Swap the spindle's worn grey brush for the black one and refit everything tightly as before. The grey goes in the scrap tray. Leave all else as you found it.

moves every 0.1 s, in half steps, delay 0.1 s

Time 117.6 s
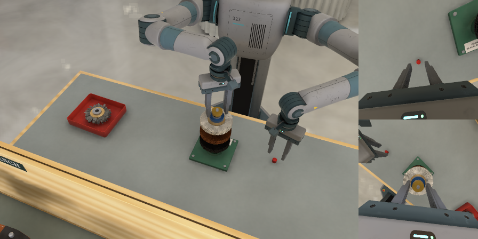C548 R529717449500600500402500479054e473667511 L588761435500600501421500562045e667676462

R500498502500500500463
hold
R498498502498502500500
R498498502498516500500
R498498502500538500500e504490503
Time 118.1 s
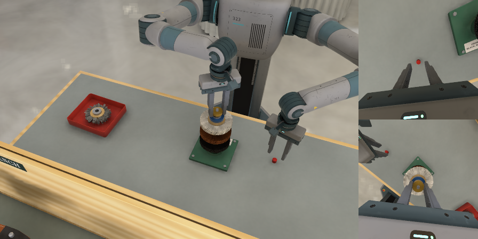C548 R529717449500600500402500479036e473667511 L588761435500600500421500562045e667676462

R498498502500576500500
R500498502500608500500
R500498502500632500500
R500498502500640500500
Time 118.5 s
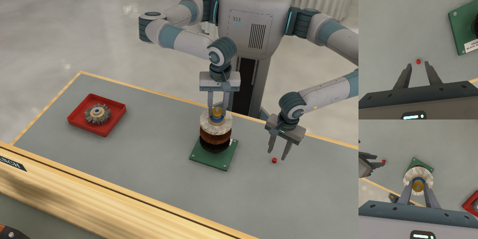C548 R529717449500600500401500513036e473665512 L588761435500600500421500562045e667676462

R500498502500644500500
R500498502500644500500
R500498502500644500500e507474507
R500498502500644500500
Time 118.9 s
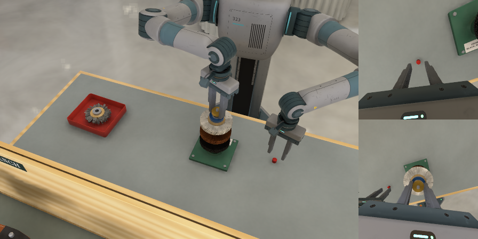C548 R529717449500600500441500581036e473662513 L588761435500600500421500562045e667676462

R500498502500644500500
R500498502500644500500
R500498502500644500500
R500498502500646500500e515468506
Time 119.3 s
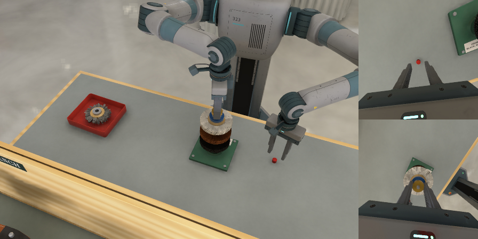C548 R529717450500600500519500598036e474657515 L588761435500600500421500562045e667676462

R500498500500646500500
R500498500500644500500
R500498500500644500500
R500498500500644500500
